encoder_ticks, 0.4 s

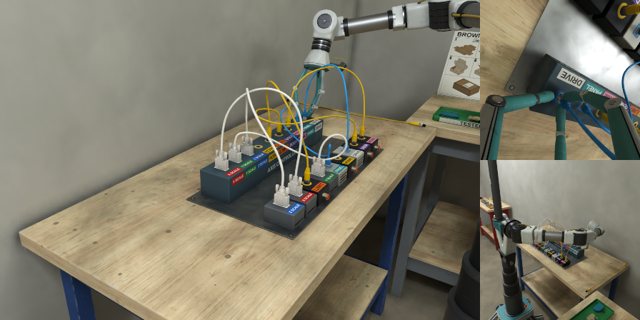R joints 92 49 -103 70 -62 73 103, 619 -216 93, -3 40 -92, -2 92 40, 15, tips 0 -17 199, 11 6 201, -10 7 201. Torso joints 374. Base. Camera 21 1003 532, 53 -74 -41, -82 -58 0
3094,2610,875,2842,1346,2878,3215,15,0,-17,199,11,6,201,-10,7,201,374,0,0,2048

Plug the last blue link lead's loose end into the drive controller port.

3187,2509,795,2874,1184,2938,3386,0,0,-17,199,1,4,198,-1,4,198,374,0,0,2048
